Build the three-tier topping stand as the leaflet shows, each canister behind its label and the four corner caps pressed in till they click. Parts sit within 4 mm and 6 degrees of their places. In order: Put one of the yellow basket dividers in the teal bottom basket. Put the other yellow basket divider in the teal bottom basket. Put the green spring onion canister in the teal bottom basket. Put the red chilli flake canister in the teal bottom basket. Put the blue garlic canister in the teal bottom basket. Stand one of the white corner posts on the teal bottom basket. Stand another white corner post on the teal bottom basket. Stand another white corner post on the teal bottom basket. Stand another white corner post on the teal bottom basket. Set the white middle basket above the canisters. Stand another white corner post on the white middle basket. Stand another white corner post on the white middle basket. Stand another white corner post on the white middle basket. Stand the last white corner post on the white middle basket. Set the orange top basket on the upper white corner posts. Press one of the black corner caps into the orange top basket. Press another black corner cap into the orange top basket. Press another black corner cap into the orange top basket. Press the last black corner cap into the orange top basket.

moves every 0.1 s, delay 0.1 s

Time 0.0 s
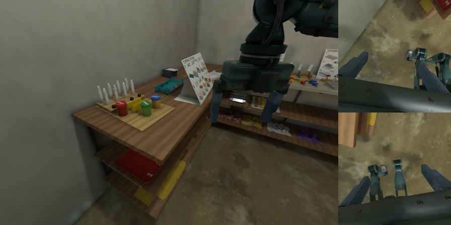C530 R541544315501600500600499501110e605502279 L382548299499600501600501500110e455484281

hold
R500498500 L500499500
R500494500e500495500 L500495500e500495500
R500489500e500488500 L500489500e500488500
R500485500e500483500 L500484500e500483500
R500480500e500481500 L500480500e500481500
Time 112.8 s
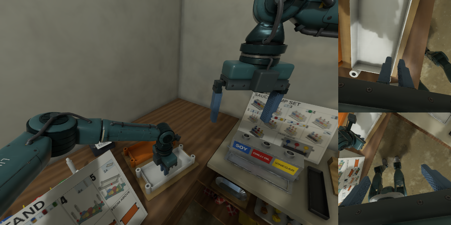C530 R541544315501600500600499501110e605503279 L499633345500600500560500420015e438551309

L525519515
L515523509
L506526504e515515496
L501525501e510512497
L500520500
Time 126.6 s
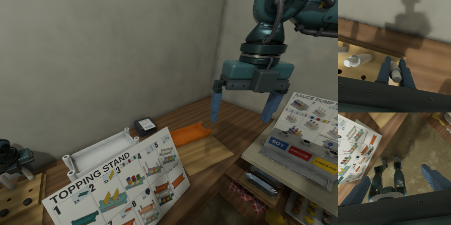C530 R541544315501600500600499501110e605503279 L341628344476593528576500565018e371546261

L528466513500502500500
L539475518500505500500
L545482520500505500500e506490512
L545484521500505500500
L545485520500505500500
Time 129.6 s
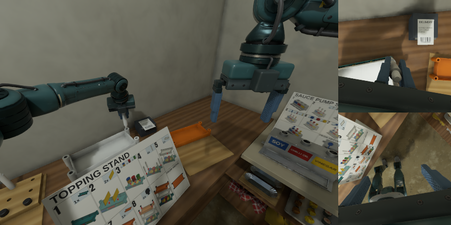C530 R541544315501600500600499501110e605503279 L443591390487593535594500535018e417534304

L500510500
L500510500
L500508500
hold
hold
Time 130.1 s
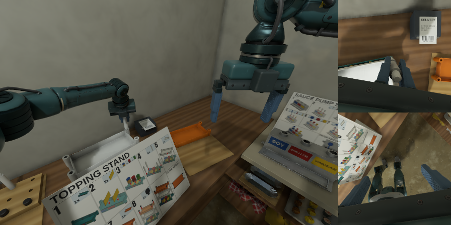C530 R541544315501600500600499501110e605503279 L443596390487593535594500535018e417535305

hold
hold
L500503500
L500505500499500500511
L500504500
hold
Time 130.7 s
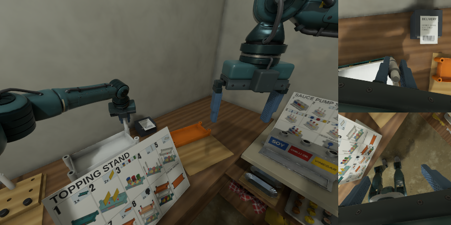C530 R541544315501600500600499501110e605503279 L444597390487593534594500535029e417536305

hold
L500498499501500500515
L501489496
L502477490
L502466480
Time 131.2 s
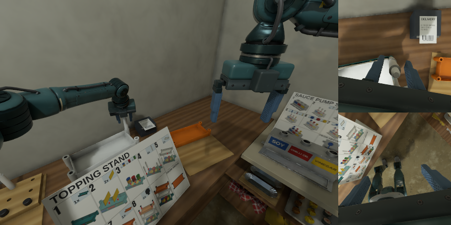C530 R541544315501600500600499501110e605503279 L444592388487593535594500535044e415533303

L499462471e477475485
L493469461499499500500e470476479
L487481453499497500500e464482474
L482495449499496500500
L479505449499496500500
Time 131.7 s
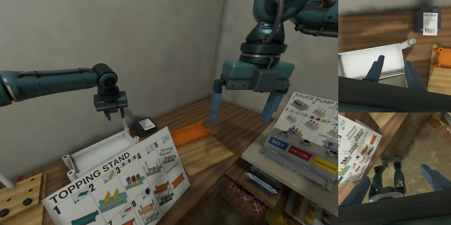C530 R541544315500600500600500501110e605503279 L440579366486593534593500538044e398522291

L478511450499497500500
L478512450500497500500e466505467
L478513449500496500500e468507465
L477512449499496500500e470510463
L474513451499496500500e471515460
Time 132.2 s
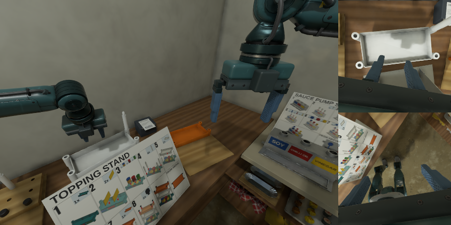C530 R541544315500600500600500501110e605503279 L428585339484593534590499544044e379526273

L471514454499496500500e473518457
L466515458499496500500
L462515463499496500500
L457515469499496500500
L453515476499496500500
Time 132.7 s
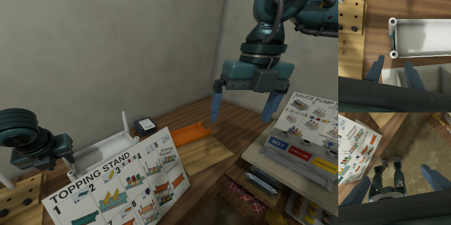C530 R541544315500600500600500501110e605503279 L409592318482593532587499550044e367539245

L449515485500496500500
L448514493500496501500
L448514500500496501500
L447513506500496500500e502510484
L447512510500496500500e501506494
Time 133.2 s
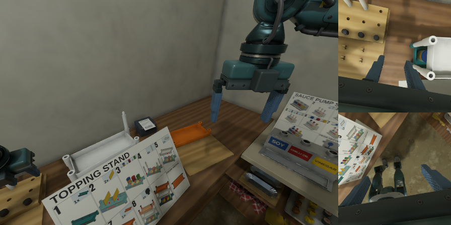C530 R541544315500600500600500501110e605503279 L380600314480593531583499556044e366549226

L448511513500496501500e500500502
L448512515500497501500e499496506
L449511515500497500500e500496512
L449512515500496500500
L451514516500496501500
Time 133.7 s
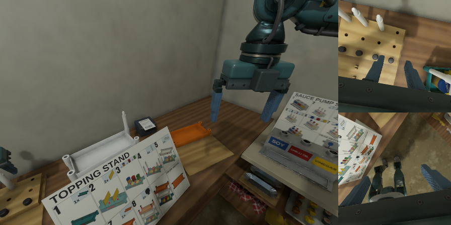C530 R541544315500600500600500501110e605503279 L354606320478593529579500561044e366548229

L456519516500497501500
L463522516501498500500
L470526515
L476529514
Re500500500 L482532514e506504532
